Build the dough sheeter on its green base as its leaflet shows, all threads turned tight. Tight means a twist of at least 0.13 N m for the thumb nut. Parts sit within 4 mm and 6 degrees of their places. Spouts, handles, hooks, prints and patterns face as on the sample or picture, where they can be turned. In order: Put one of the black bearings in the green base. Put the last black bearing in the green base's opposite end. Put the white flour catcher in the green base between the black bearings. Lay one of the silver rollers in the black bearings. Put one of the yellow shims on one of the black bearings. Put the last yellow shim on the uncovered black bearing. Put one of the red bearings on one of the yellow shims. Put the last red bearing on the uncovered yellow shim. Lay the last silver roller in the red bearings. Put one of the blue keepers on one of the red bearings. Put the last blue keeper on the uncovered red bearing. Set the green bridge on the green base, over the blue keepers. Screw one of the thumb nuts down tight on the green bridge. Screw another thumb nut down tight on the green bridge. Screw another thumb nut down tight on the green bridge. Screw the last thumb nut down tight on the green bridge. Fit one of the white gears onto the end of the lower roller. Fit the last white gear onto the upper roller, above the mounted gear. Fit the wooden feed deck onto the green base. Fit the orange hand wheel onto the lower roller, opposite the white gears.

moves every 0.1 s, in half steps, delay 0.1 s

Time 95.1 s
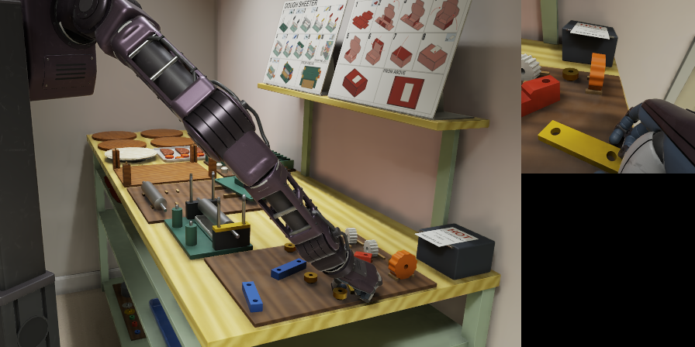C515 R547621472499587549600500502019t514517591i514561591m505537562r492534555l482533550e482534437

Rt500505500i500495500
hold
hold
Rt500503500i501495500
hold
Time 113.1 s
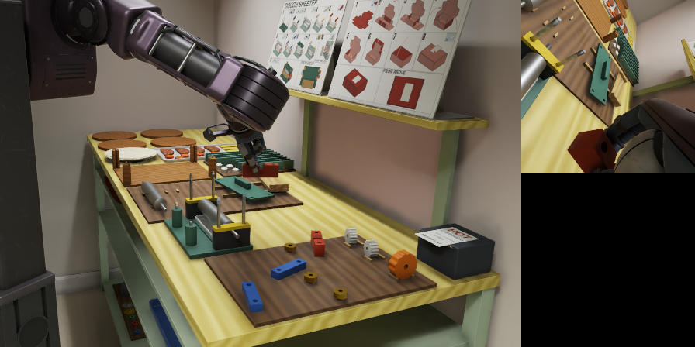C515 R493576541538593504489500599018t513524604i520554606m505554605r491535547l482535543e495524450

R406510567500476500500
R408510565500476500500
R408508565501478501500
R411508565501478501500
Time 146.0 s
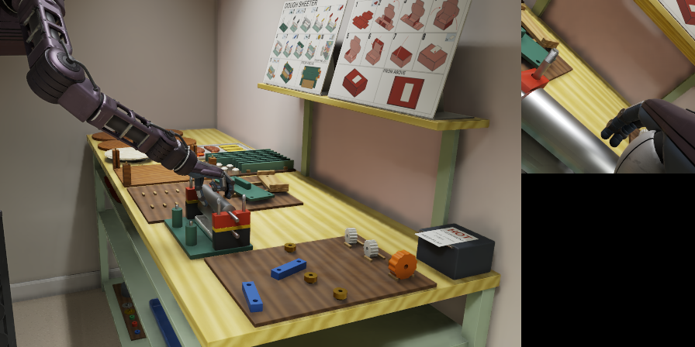C515 R472596544524597510588474539047t513509604i520569605m506569605r492534553l482534548e395522502

R506428508490500502500r500500502l500500501e537426474
R513432512486500504500l501499501e551422484
R512452513486498504500l501499501e546438496
R506472511490498502500e531462501
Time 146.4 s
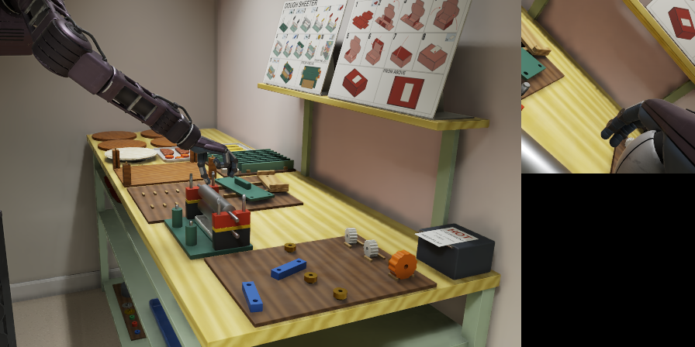C515 R474582545523597503588478541047t513509604i520569605m506569605r492534555l482533549e401508497

R503486505494500500500
hold
R499498501
hold
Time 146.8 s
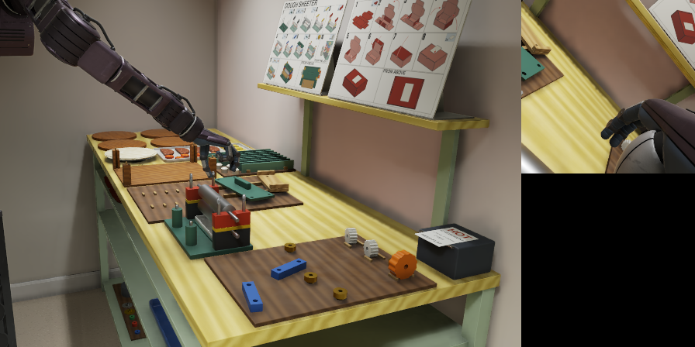C515 R474580545522598500588480542047t513509604i520569605m506569605r492534555l482533550e405503497

B500499500
B497495496
B492486489
B486475482
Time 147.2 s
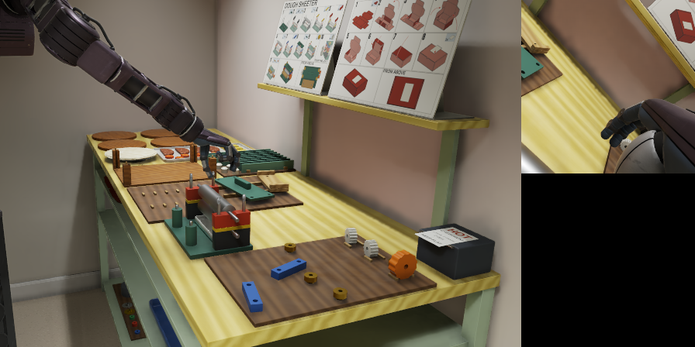C515 R475580544522598500589480542047t513509604i520569605m506569605r492534555l482533550e405503496

B481465475
B476458469
B472453465
B471450464
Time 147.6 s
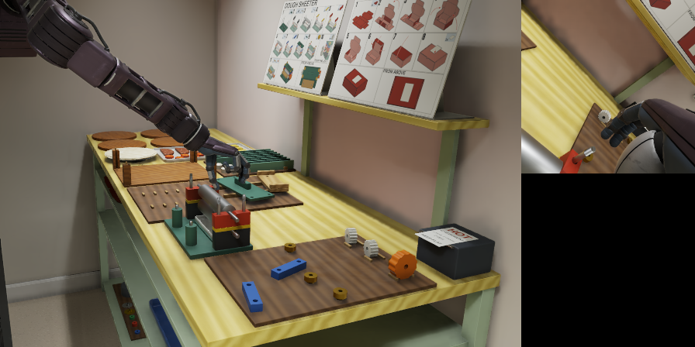C515 R482580515522598498592480534047t513509604i520569605m506569605r492534555l482533550e408503476

B471449463
B471450463
B473454465
B477460470
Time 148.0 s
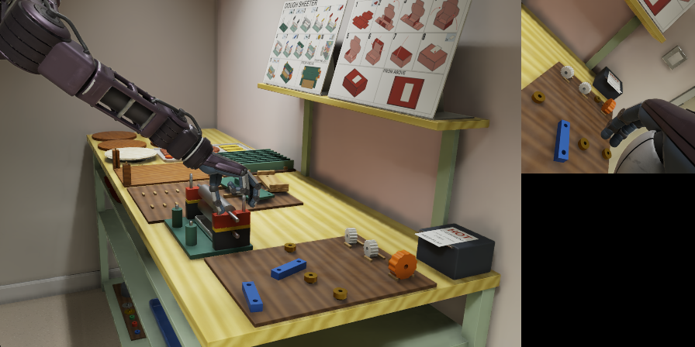C515 R487580476521598496595480524047t513509604i520569605m506569605r492534555l482533550e410503445

B481467475
B486476482
B492486490
hold
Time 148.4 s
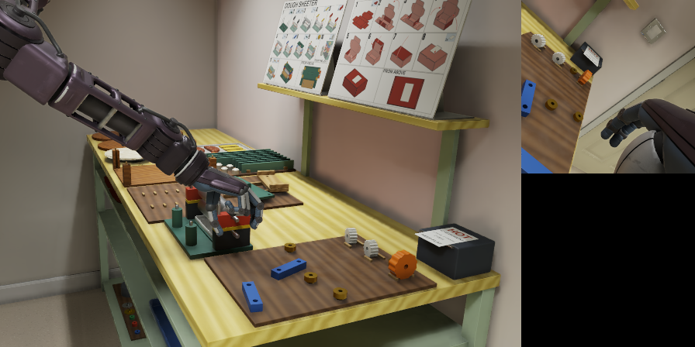C515 R488580451521598495596480518047t513509604i520569605m506569605r492534555l482533550e408503424

hold
hold
hold
hold
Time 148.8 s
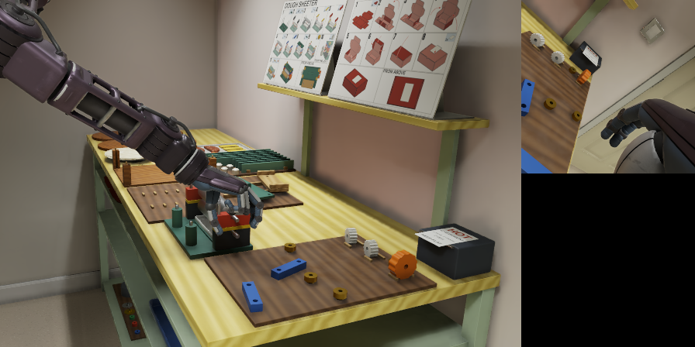C515 R488580452521598494596480518047t513509604i520569605m506569605r492534555l482533550e408503422

hold
hold
hold
R503510505496500502500t500504500i500496500m500496500
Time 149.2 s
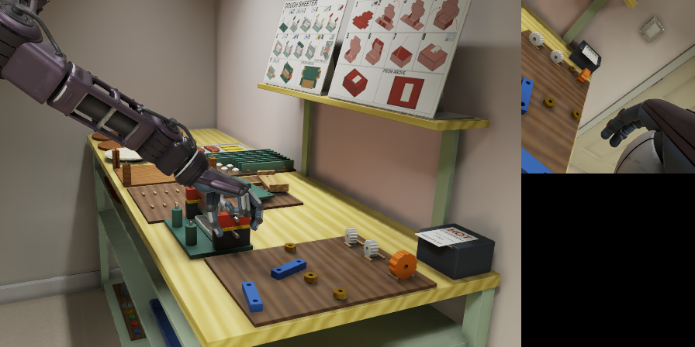C515 R488580451521598494596480517047t513509604i520569605m506569605r492534555l482533550e408503422

R507524507492500503500t500505500i500495500m500495500
R515546508486500507500t500501500i500498500m500498500
R520564510481500510500t500506500i500498500m500498500
R525576514478500513500t500502500
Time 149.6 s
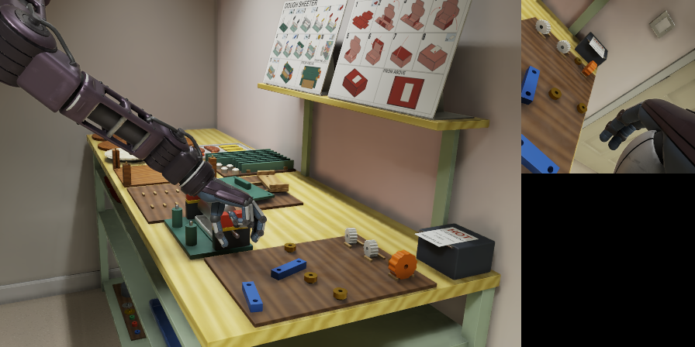C515 R490587452518598487597485519040t513513604i520566605m506566605r492534555l482533550e412506425

R528582514475498513500t500507499i500496499m500496499r500500499
R525576511477498511500t500499500i500499500m500499500r499500500
R519566512481500510500
R512550511486500507500r500500501
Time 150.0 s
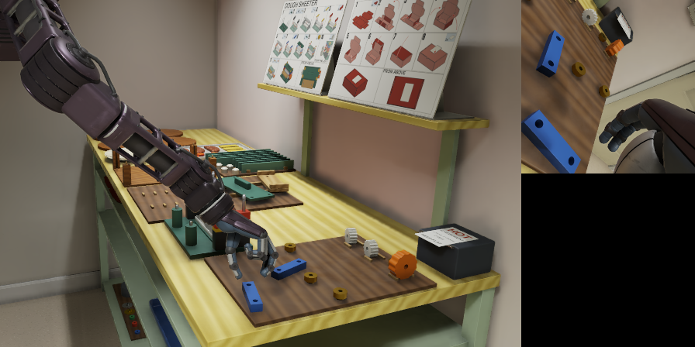C515 R496604453510595471598497521034t513517604i520563605m506563605r492534555l482533550e423516436

R506532508492500503500t500499500
R500516506
hold
hold
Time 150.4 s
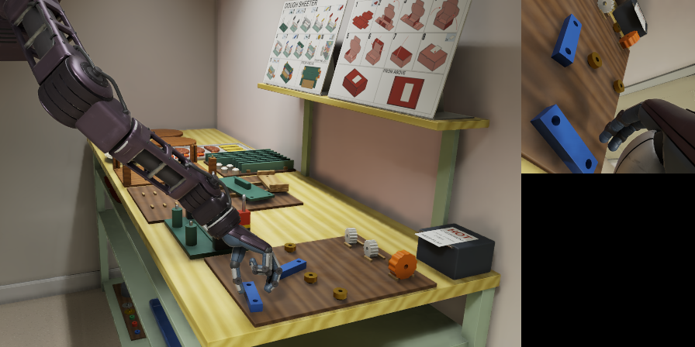C515 R497610454507594466598500521036t513515604i520564605m506564605r492534556l482533550e425523443

R499498501
R499500501
R500512500
R500524500501498501500
R499530499
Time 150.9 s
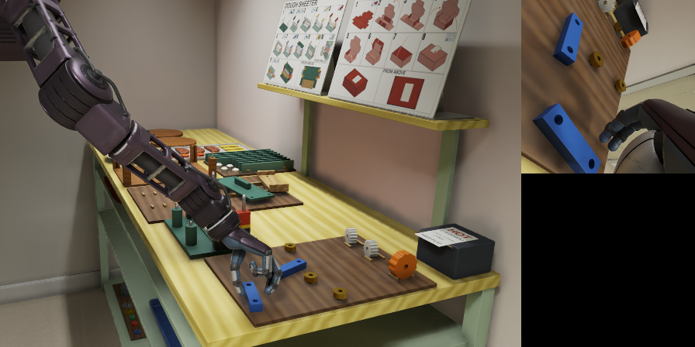C515 R497612454507594466598500521036t513515604i520564605m506564605r492534556l482533550e425524444

R499528501
R497516503
hold
hold
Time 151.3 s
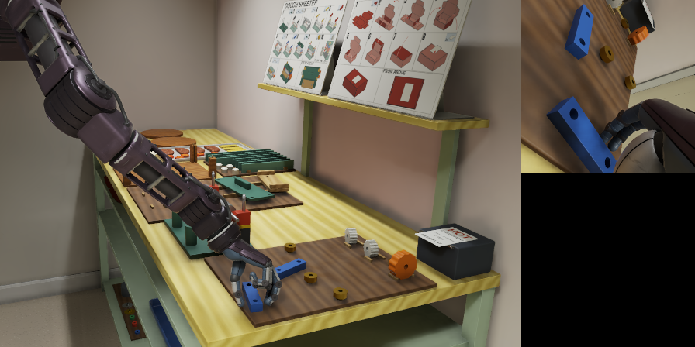C515 R497617454507594467598500522036t513515604i520564605m506564605r492534556l482533550e425528448

R499500501t500505500i500495500m500495500
hold
Ri500495500m500495500
Rt500504500i500494500m500495500
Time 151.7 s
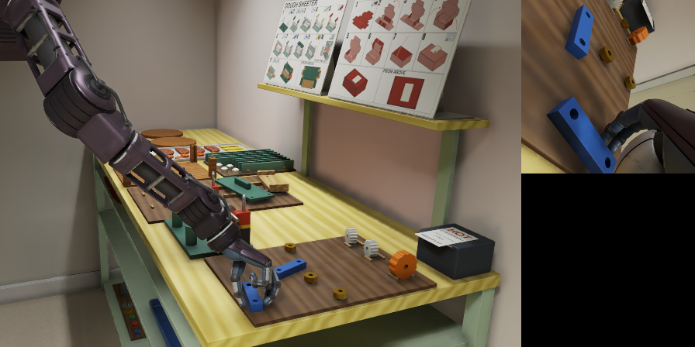C515 R497617454507594467598500522029t513519604i519561606m506559605r492534556l482533550e425528448

Rt500504500i500494500m500495500
Rt500504500i500494500m500495500
Rt500504500i500494500m500495500
Rt500499500i500493500m499500500
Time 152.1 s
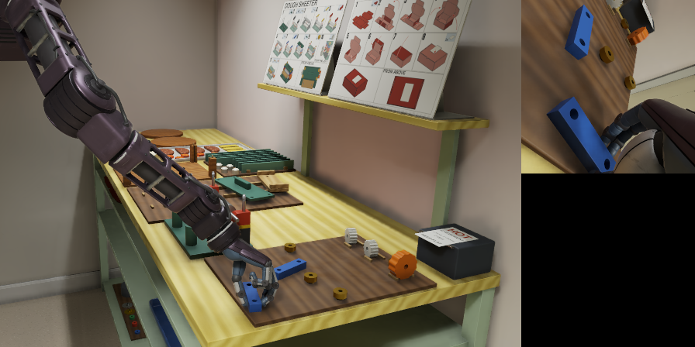C515 R497617454507594467598500522021t513522605i519556606m506555606r492534556l482533550e425528448

Ri500493500m500501500
Rt500505499i500497499m500497499
Rt501513497i500495498m500493498r500500498l500500499
Rt502519495i499493497m500491497l500500498
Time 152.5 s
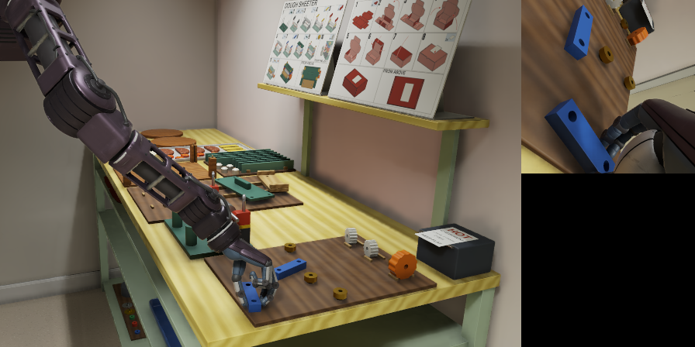C515 R497616454507594467598500522020t513521605i520553606m505554605r492534556l482533550e425528448

R499492501t502519495i499491497r500500497l501500498
R499478501m499491497l501500498
R496458510499496499500t501515496i499492498m499492497r500500498l501500498
R492438527499490499500t501512497i499493498m499493498r500500498l500500498
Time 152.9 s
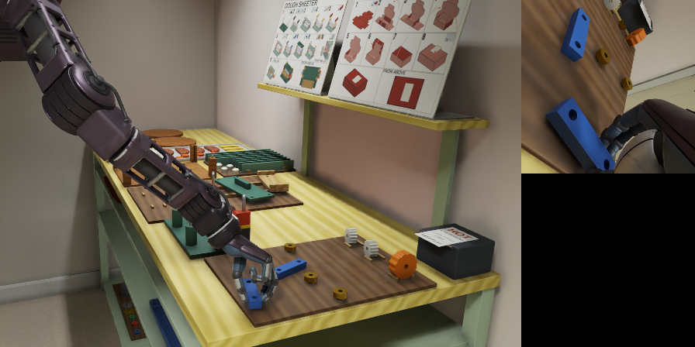C515 R497614454507594467598500522018t513523605i520553606m505553606r492534553l483533547e425527446

R486428549500480500500r500500498l500500498e513438458
R480426568501472501500t501514496m500493497r500500498l500500498e519432463
R476428575501468501500t501515495i499492497m500492496r500500498e522434472
R478428579500466500500t501517495i499491497r500500498l500501498e527434481
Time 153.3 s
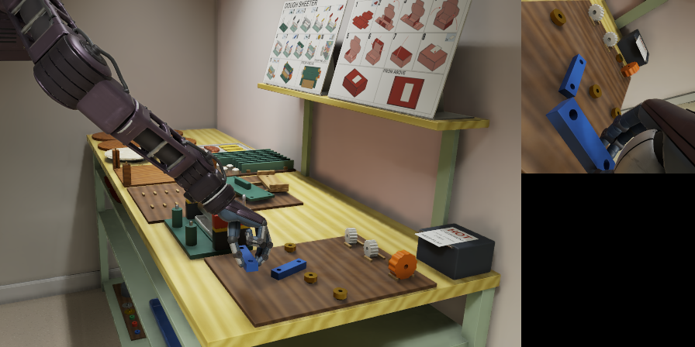C515 R494599465513594468593500537018t513523605i520553606m505553606r492534550l482533545e427515438

R478428579500466500500t501518494m499492496r500501498
R478430579500466500500m499492497
R476434585500462500500l500501499
R474444589501460501500
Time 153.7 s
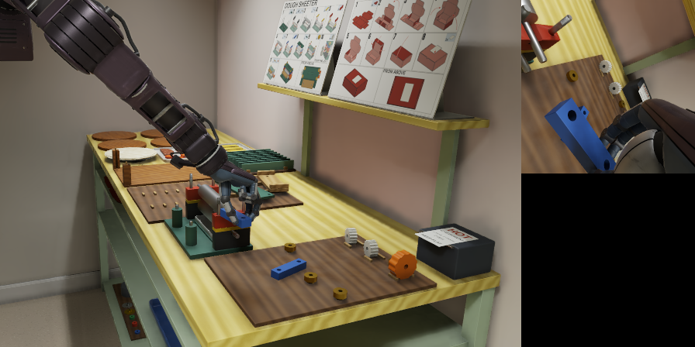C515 R490584481521594472581500559017t513523604i520553606m505553605r492534548l482534543e433502435

R473462594501460501500t502517495r499501499
R472476601500456500500
R472488604500456500500
R472496604501456501500
